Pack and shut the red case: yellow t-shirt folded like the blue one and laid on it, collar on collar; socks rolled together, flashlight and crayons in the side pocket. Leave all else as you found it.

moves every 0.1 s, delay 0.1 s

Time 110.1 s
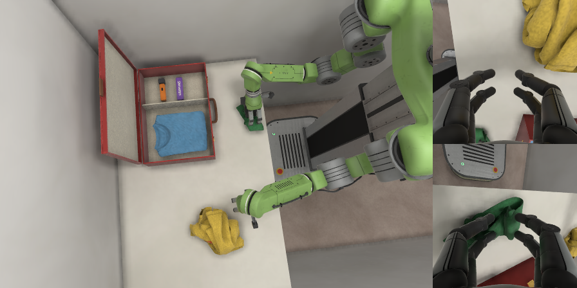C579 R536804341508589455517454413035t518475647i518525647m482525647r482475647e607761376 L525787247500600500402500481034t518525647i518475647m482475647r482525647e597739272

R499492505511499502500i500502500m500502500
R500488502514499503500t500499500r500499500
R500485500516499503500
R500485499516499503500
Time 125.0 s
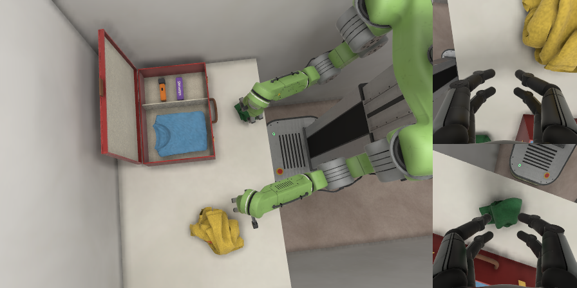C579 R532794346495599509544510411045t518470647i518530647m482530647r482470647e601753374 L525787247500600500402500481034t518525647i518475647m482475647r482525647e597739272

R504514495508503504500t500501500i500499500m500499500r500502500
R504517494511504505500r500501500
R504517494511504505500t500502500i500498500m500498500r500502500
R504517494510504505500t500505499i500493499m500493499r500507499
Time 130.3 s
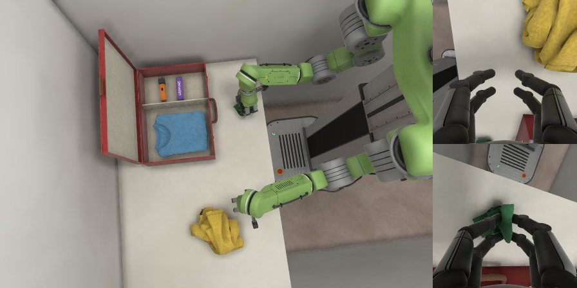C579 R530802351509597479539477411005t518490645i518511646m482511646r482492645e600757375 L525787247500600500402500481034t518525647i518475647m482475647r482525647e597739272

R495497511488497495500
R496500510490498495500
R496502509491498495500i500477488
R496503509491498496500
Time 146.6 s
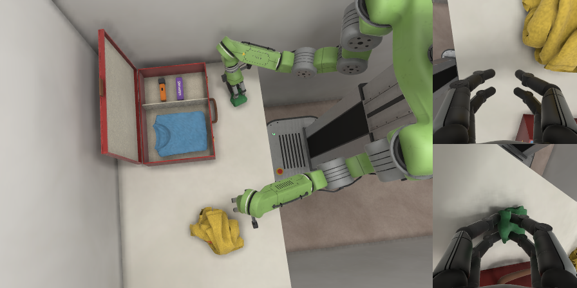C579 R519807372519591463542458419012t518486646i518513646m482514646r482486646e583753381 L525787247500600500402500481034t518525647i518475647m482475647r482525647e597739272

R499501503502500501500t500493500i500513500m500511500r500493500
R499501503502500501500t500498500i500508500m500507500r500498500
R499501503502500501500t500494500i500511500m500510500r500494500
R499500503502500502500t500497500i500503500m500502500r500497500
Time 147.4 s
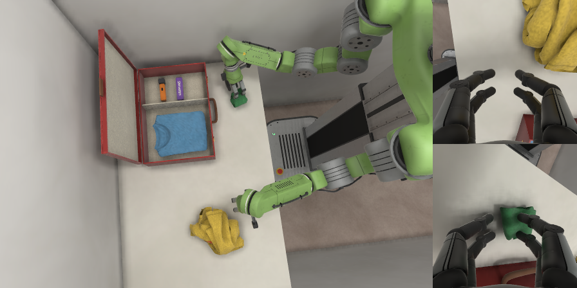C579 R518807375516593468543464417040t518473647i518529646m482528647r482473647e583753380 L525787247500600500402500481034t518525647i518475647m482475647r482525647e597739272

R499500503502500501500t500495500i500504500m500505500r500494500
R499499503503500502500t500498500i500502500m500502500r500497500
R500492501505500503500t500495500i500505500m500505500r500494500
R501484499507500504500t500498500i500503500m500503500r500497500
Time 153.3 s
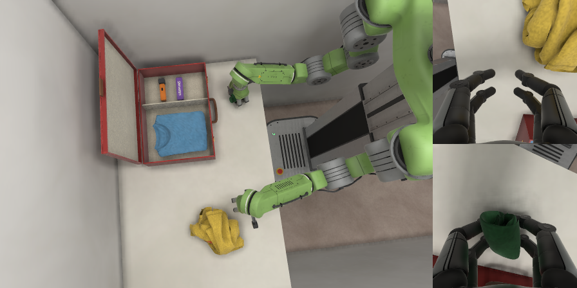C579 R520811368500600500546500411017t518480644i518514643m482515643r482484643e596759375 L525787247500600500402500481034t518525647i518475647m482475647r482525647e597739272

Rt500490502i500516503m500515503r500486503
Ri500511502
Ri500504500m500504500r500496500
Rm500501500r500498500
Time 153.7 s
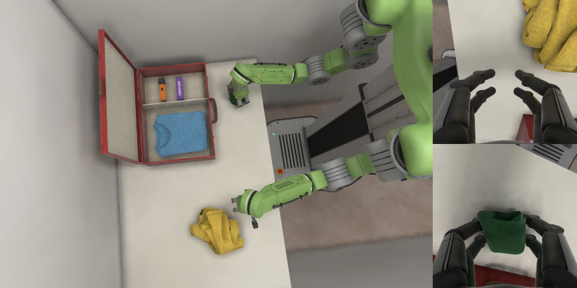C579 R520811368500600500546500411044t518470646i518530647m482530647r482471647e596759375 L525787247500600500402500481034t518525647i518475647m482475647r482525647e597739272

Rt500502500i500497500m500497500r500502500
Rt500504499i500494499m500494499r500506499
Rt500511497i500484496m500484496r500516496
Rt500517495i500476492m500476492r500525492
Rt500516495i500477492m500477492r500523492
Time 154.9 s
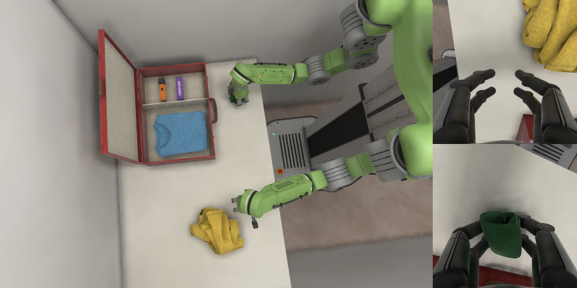C579 R520811368500600500546500411016t518483646i518515645m482515645r482485645e596759375 L525787247500600500402500481034t518525647i518475647m482475647r482525647e597739272

Rm500501501r500499501
Ri500501501
Rt500500501
Rr500499500
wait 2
R500494501
R499483501500502500500
R499476501
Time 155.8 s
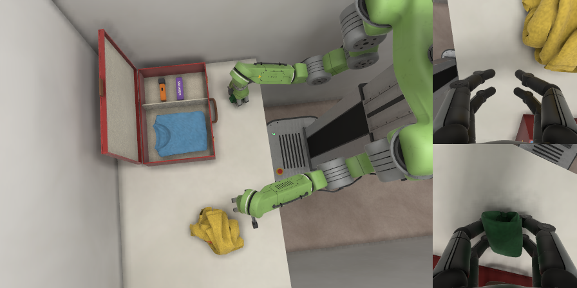C579 R520810368500600500546500411019t518482647i518517646m482516646r482483646e596759375 L525787247500600500402500481034t518525647i518475647m482475647r482525647e597739272

R499475501500502500500
R498475501500503500500
R496476502500503500500
R492476504500503500500
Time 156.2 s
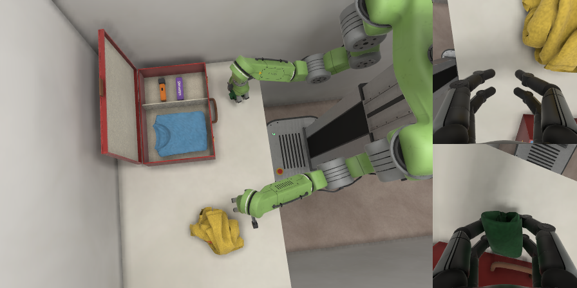C579 R519799368500600500542500409019t518482647i518517646m482516646r482483646e594755375 L525787247500600500402500481034t518525647i518475647m482475647r482525647e597739272

R487477505500505500500
R483478506500506500500
R481479507500506500500
R479480508500507500500
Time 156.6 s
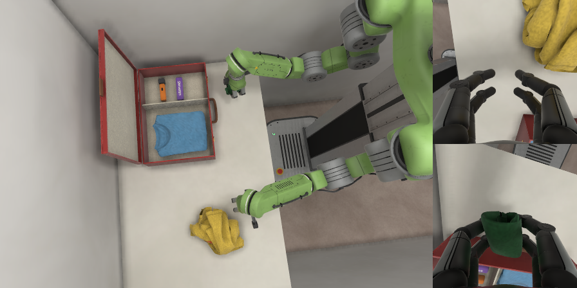C579 R514789370500600500536500407019t518482647i518517646m482516646r482483646e588750375 L525787247500600500402500481034t518525647i518475647m482475647r482525647e597739272

R479483508500507500500
R477487508500506500500
R475492508500504500500
R473496508500504500500
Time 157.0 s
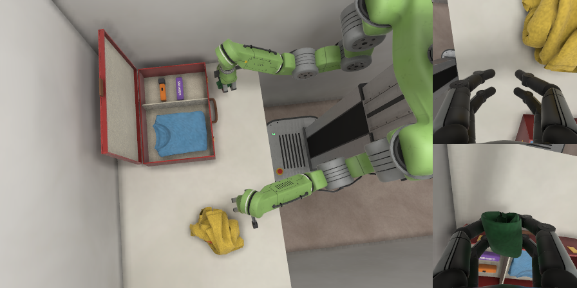C579 R505782373500600499527499404019t518482647i518517646m482516646r482483646e578745376 L525787247500600500402500481034t518525647i518475647m482475647r482525647e597739272

R472499507500504501500
R472500507500504501500
R472501507500503501500
R472500507500504501500
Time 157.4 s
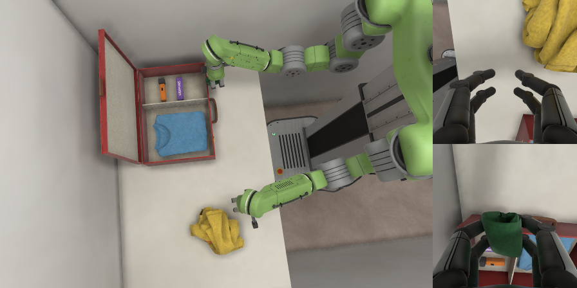C579 R493781376501600499522499402019t518482647i518517646m482516646r482483646e566742376 L525787247500600500402500481034t518525647i518475647m482475647r482525647e597739272

R472501506500504501500
R473502506500504501500
R474504506500504501500
R478508505
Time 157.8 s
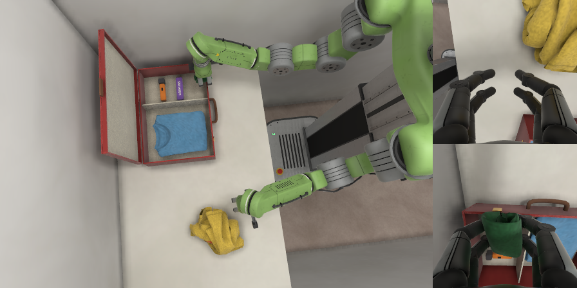C579 R481781379501600499517499401019t518482647i518517646m482516646r482483646e555739378 L525787247500600500402500481034t518525647i518475647m482475647r482525647e597739272

R481513504501503502500
R485518502
R488520501500503501500
R492515501
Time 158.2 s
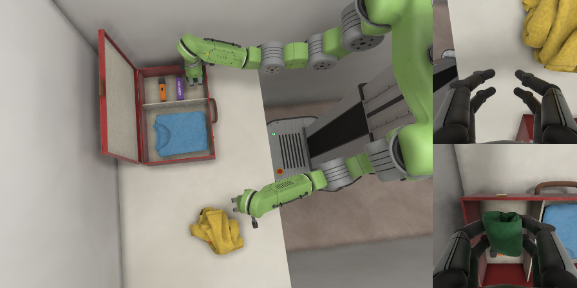C579 R472786381501600500513500401019t518482647i518517646m482516646r482483646e548739378 L525787247500600500402500481034t518525647i518475647m482475647r482525647e597739272

hold
R501502500
hold
R501501500500500501500
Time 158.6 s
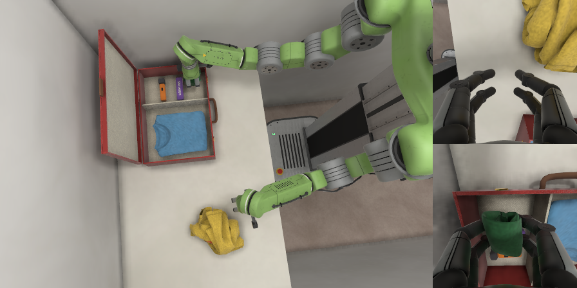C579 R470789381501600500511500401019t518482647i518517646m482516646r482483646e546739379 L525787247500600500402500481034t518525647i518475647m482475647r482525647e597739272

hold
R501501500
hold
hold
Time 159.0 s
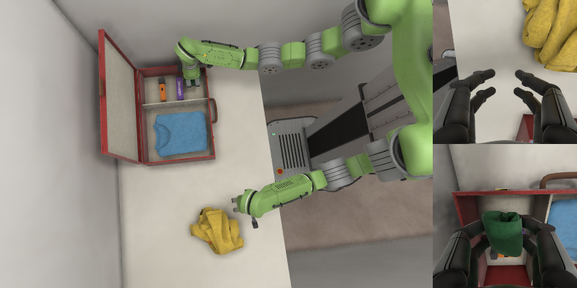C579 R470790381500600500511500401019t518482647i518517646m482516646r482483646e546740379 L525787247500600500402500481034t518525647i518475647m482475647r482525647e597739272

hold
hold
hold
hold
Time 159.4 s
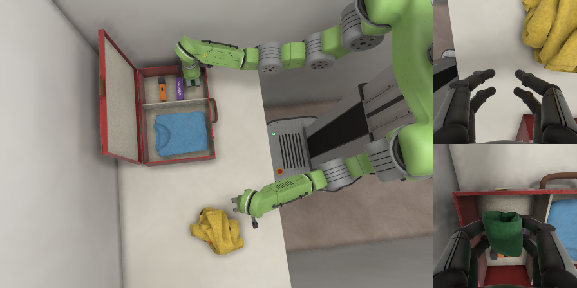C579 R470789381500600500511500401019t518482647i518517646m482516646r482483646e546740379 L525787247500600500402500481034t518525647i518475647m482475647r482525647e597739272

R501510500
R501520499
R501525499
R500524500
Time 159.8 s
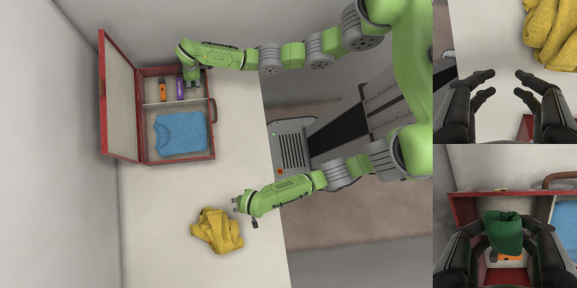C579 R470793381500600500511500401019t518482647i518517646m482516646r482483646e547741378 L525787247500600500402500481034t518525647i518475647m482475647r482525647e597739272

R500524500
R501523500
R501519499
R501514500
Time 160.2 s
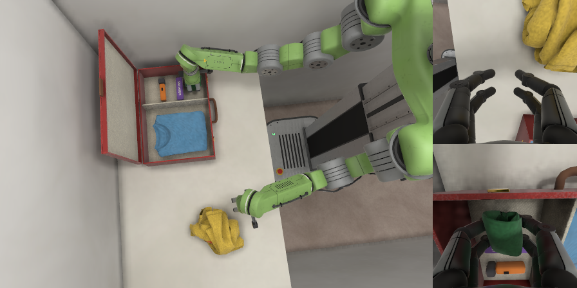C579 R470803381500600500511500401019t518482647i518517646m482516646r482483646e547744378 L525787247500600500402500481034t518525647i518475647m482475647r482525647e597739272

R501511500
R501510500
R501507500
hold
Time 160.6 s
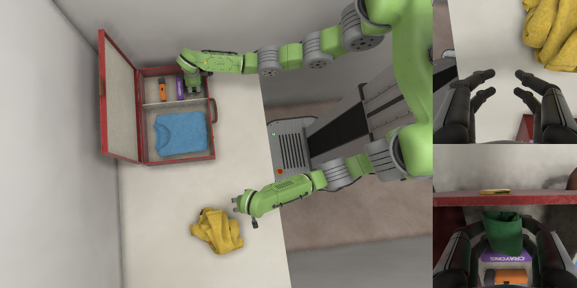C579 R470808381500600500511500401019t518482647i518517646m482516646r482483646e547745378 L525787247500600500402500481034t518525647i518475647m482475647r482525647e597739272

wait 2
R501501500m500501500
Rt500498500i500502501m500503501r500498501
Rt500494500i500506501m500507501r500493501
Rt500492500i500509500m500510501r500491501
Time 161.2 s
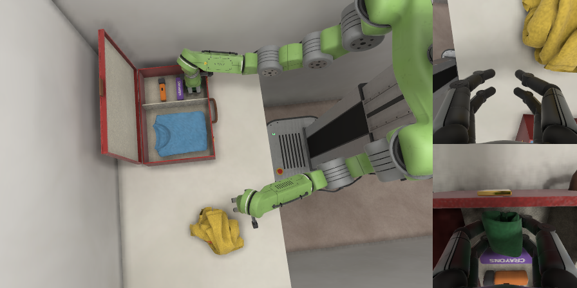C579 R470809381500600500511500401021t518481647i518518647m482517646r482482646e547745378 L525787247500600500402500481034t518525647i518475647m482475647r482525647e597739272

Ri500508500m500510501r500492500
Rm500509501
Rm500507501
hold
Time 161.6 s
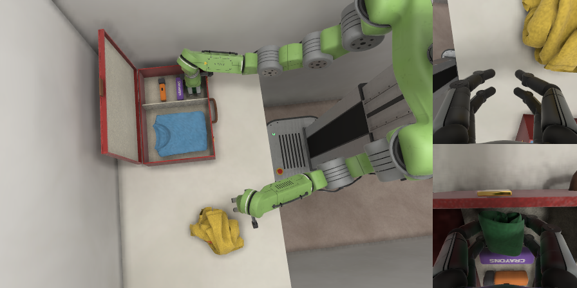C579 R470809381500600500511500401036t518474647i518526647m482526646r482474647e547745378 L525787247500600500402500481034t518525647i518475647m482475647r482525647e597739272

Rt500498500i500502500m500505500r500498500
hold
Rm500504500
Rm500502500
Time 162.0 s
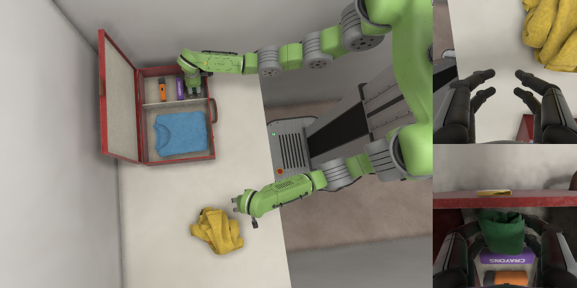C579 R470809381500600500511500401040t518472647i518528647m482531647r482472647e547745378 L525787247500600500402500481034t518525647i518475647m482475647r482525647e597739272

Rt500498500i500502500m500503500r500498500
Rm500502500
Rt500498500i500503500m500502500r500497500
Rt500498500
Ri500502500m500499500r500498500
hold
Rt500498500i500502500m500501500r500498500
Ri500502500m500501500r500498500
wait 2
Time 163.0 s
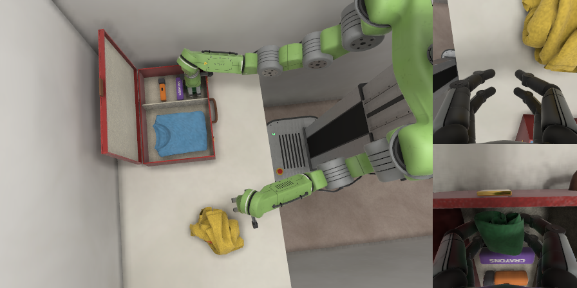C579 R470809381500600500511500401049t518467647i518533647m482533646r482467646e547745378 L525787247500600500402500481034t518525647i518475647m482475647r482525647e597739272

Rt500498500i500502500m500502500r500498500
Ri500502500r500498500
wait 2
Rt500498500i500502500m500502500r500498500
Ri500502500m500502500r500498500
Ri500502500r500498500
hold
Rt500498500i500502500m500502500r500498500
Ri500502500r500498500
Ri500502500m500502500
hold
Rt500498500i500503500m500503500r500497500
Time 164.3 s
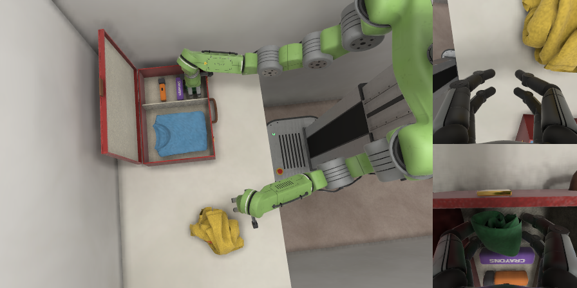C579 R470809381500600500511500401060t518462647i518538647m482538646r482462646e547745378 L525787247500600500402500481034t518525647i518475647m482475647r482525647e597739272

hold
Rt500498500i500502500r500498500
hold
Rt500497500i500502500m500502500r500498500
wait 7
Rt500498500i500503500m500503500r500497500
hold
Ri500502500
hold
Rt500497500i500503500m500503500r500497500
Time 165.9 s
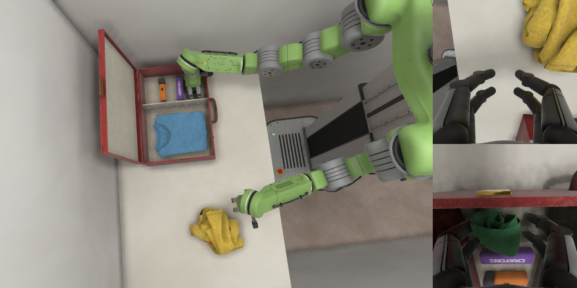C579 R470809381500600500511500401073t518456647i518544647m482545646r482455646e547745378 L525787247500600500402500481034t518525647i518475647m482475647r482525647e597739272

hold
Ri500502500r500498500
hold
Rt500498500i500503500m500503500r500497500
hold
Rm500502500r500498500
Ri500501500
Rt500497500i500503500m500503500r500497500
hold
Ri500502500m500502500r500498500
hold
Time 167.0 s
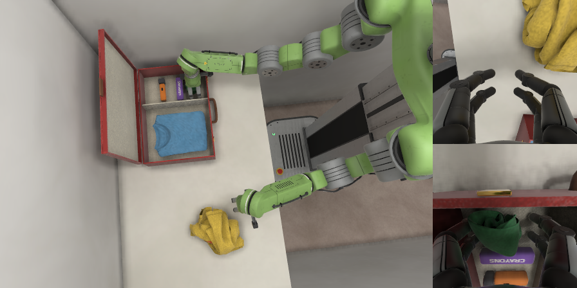C579 R470809381500600500511500401085t518449647i518551647m482551646r482449646e547745378 L525787247500600500402500481034t518525647i518475647m482475647r482525647e597739272

Rt500497500i500503500m500502500r500497500
hold
Ri500502500m500502500r500498500
hold
R501500501t500498500i500503500m500503500r500497500
hold
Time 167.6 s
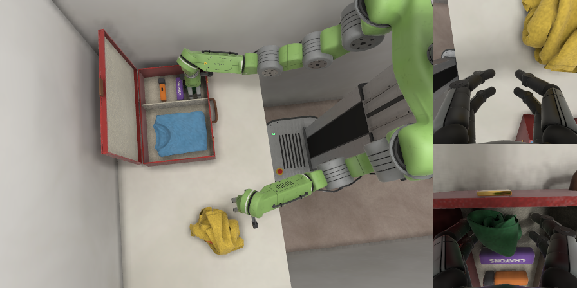C579 R470809381500600500511500401091t518446647i518553647m482553646r482447647e547745378 L525787247500600500402500481034t518525647i518475647m482475647r482525647e597739272

Ri500502500r500498500
hold
Rt500497500i500503500m500503500r500497500
hold
Rr500498500
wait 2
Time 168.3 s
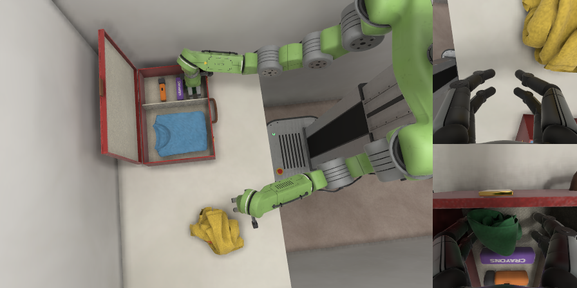C579 R470809381500600500511500401100t518442647i518558647m482558647r482442647e547745378 L525787247500600500402500481034t518525647i518475647m482475647r482525647e597739272

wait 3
R501494500
R501488500
R500485500
R501486500
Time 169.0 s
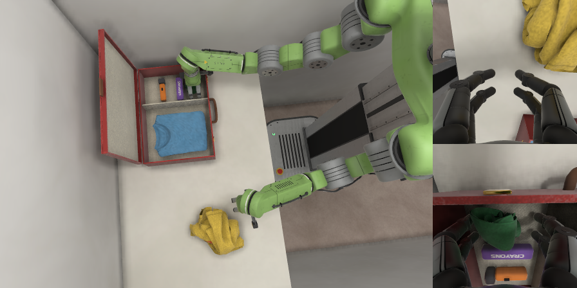C579 R470806381500600500511500401100t518442647i518558647m482558647r482442647e547745378 L525787247500600500402500481034t518525647i518475647m482475647r482525647e597739272

R501485500
R501485500
R502480500
R503476499
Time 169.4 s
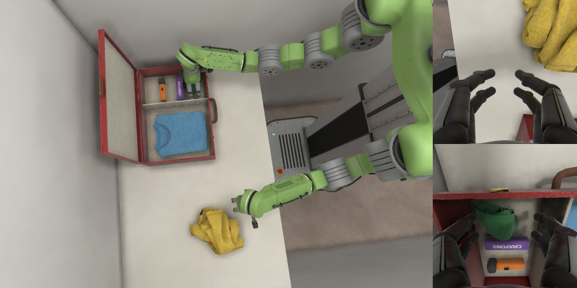C579 R470799381500600500511500401100t518442647i518558647m482558647r482442647e547743378 L525787247500600500402500481034t518525647i518475647m482475647r482525647e597739272

R504473499
R504473500
R504473500
R503475500
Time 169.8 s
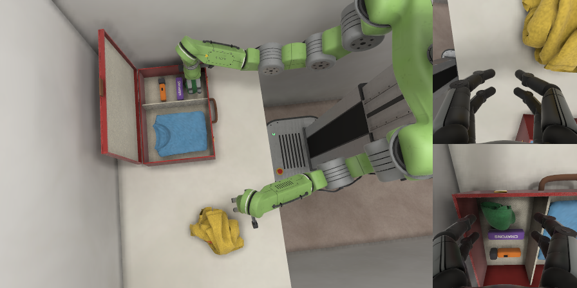C579 R471788381499600500511500401100t518442647i518558647m482558647r482442647e547741378 L525787247500600500402500481034t518525647i518475647m482475647r482525647e597739272

R502484500
hold
R501500500
hold
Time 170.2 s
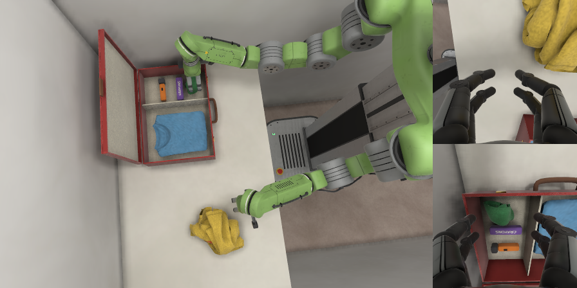C579 R471782381500600500511500401100t518442647i518558647m482558647r482442647e547738378 L525787247500600500402500481034t518525647i518475647m482475647r482525647e597739272

R502500499t500503500i500498500m500498500r500502500 L501500501500498500500t500501500i500499500m500499500r500501500
R504497493t500505500i500497501m500495501r500504501 L500499504500492500500
R507493487t500509500i500489501m500488501r500512501 L500497507500486500500t500502500i500498500m500498500
R509491483t500503500i500497500m500497500r500503500 L500495509500482500500r500501500
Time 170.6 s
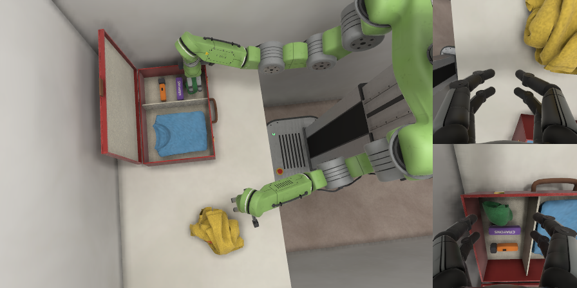C579 R472781379500600500511500401094t518446647i518556647m482555647r482445647e547738378 L524786248500600500404500474035t518525647i518475647m482475647r482526647e597739272

R509490482i500498499m500498499r500503499 L500495509500481500500r500502500
R509491482t500499499i500499499m500501499 L499496510501482500500
R510492482t500501499i500497499m500498499r500502499 L499495510500482500500t500501500i500499500m500499500
R510495482t500503500m500498500r500502500 L499495510500481500500
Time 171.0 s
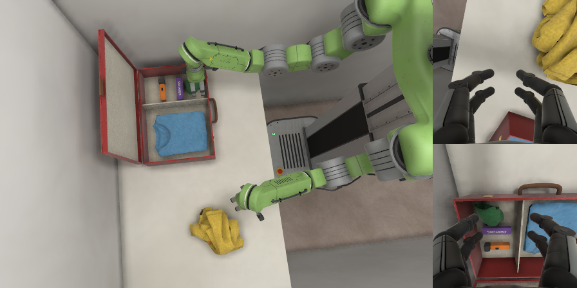C579 R476777372499600500511500401087t518448647i518551647m482551646r482450647e550737375 L524784252500600500414500449038t518527647i518473647m482473647r482527647e596740272

R511497480t500504500i500494500m500492500r500508500 L500496509500481500500t500502500i500498500m500498500r500501500
R512498480t500502500i500498500m500498500r500502500 L500496509501482500500
R512498479t500502500i500495500m500495500r500504500 L500496510500482500500m500498500r500502500
R512499479t500508500i500487500m500488500r500512500 L499495510500482500500
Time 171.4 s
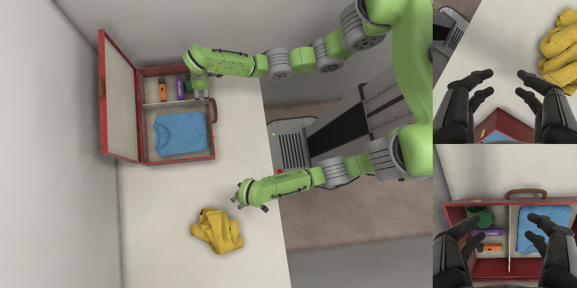C579 R480775364500600500511500401079t518452646i518547647m482546646r482454646e553738371 L523782256500600500431500428041t518529647i518472647m482472647r482528647e596740273

R512499479t500503500i500497500m500499500r500502500 L499495510500482500500t500501500i500498500m500498500r500502500
R512500479i500497500m500498500r500503500 L499495510500482500500
R512500479t500501500i500503500m500503500r500497500 L499495510500481500500t500502500
R513499479r500498500 L499495509500481500500r500501500
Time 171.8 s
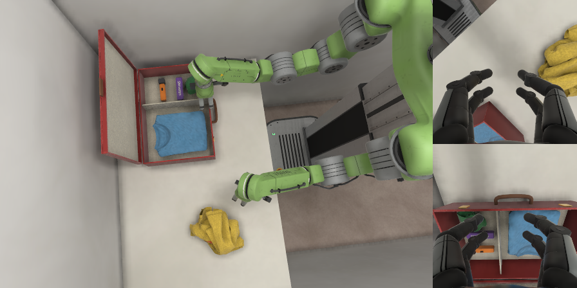C579 R485775354500600500511500401070t518455647i518541647m482541646r482459646e556738368 L523779260500600500452500412044t518530647i518470647m482470647r482530647e595741274

R513499479i500501500m500499500r500499500 L500496510501482500500i500499500m500499500r500502500
R512499479t500502500i500495500m500495500r500504500 L500496510501482500500
R512499479t500507500i500488499m500489499r500512499 L499496509500482500500t500502500i500498500m500498500
R512499479t500501500i500498500m500498500r500502500 L499495510500482500500e497494502
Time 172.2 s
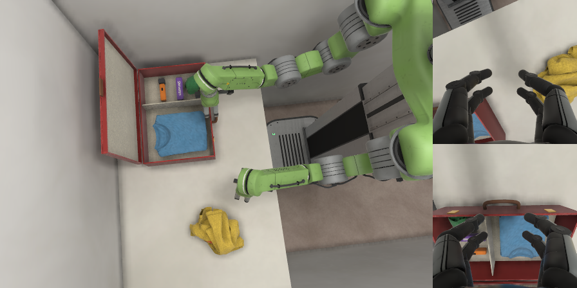C579 R489774346500600500511500401066t518458647i518540647m482539646r482460647e560739365 L522777264500600500478500402046t518531647i518469647m482469647r482531647e594741275

R512499479t500508499i500492499m500491499r500509499 L499495510500482500500r500501500e498493502
R512500480t500501500i500503500m500503500r500497500 L499495510500481500500m500499500
R512500481 L499496509500483500500r500501500
R508500487m500505501r500495501 L500498506500489501500
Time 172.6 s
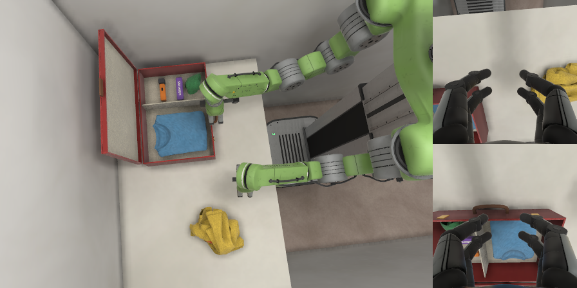C579 R494773337500600500511500401054t518464646i518534646m482534646r482466646e562739361 L521775268500600500505500400049t518533647i518468647m482468647r482532647e593740276

hold
hold
hold
hold
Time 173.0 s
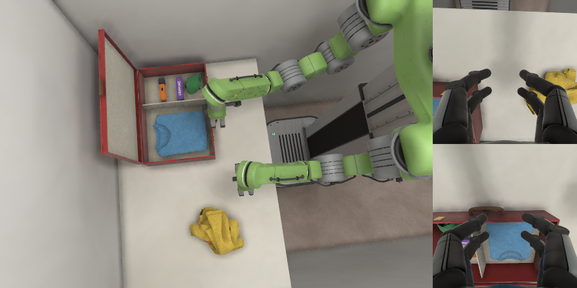C579 R495773334500600500511500401058t518463647i518537646m482538647r482462647e563739360 L521774269500600500511500401049t518533647i518468647m482468647r482533647e593740276

hold
B501505500
B502513500
L501501499 B503524500
B505533500
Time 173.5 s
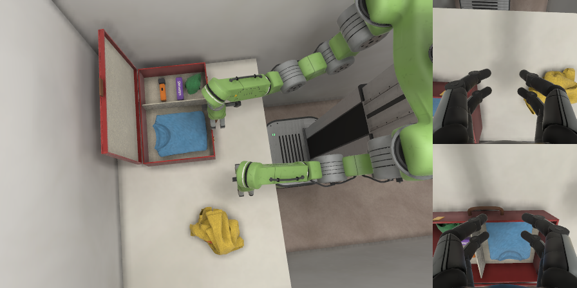C579 R495773333500600499511499401058t518463647i518537646m482538647r482462647e563739358 L521774268500600500511500401049t518533647i518468647m482468647r482533647e593740274

B506542500
B508549500
B508555500
B509559500
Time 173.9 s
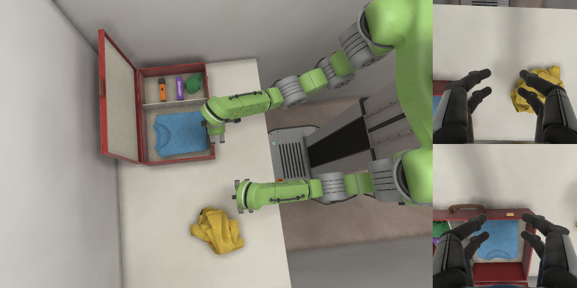C579 R495773316500600500511500401058t518463647i518537646m482538647r482462647e562739341 L520774250500600500511500401049t518533647i518468647m482468647r482533647e593740257

B509562501
B510563501
B510563500
B509561500
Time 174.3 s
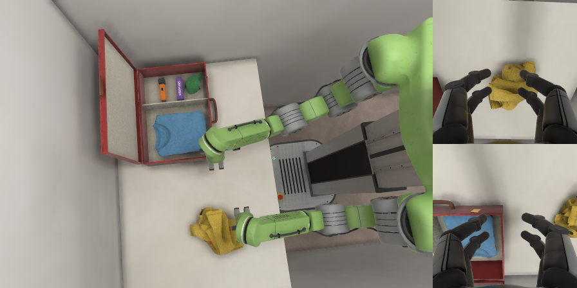C579 R493773290500600500511500401058t518463647i518537646m482538647r482462647e561739316 L519774224500600500511500401049t518533647i518468647m482468647r482533647e592740231

B509558500
B508553500
L501500503500500500500 B507546500
B505538501
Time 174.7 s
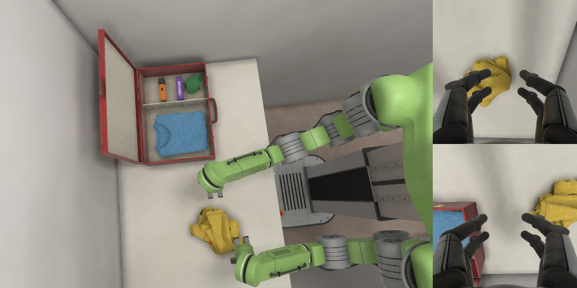C579 R492773265500600500511500401058t518463647i518537646m482538647r482462647e560739291 L518774199500600500511500401049t518533647i518468647m482468647r482533647e590740207

B504529501
B503520500
B502510500
hold
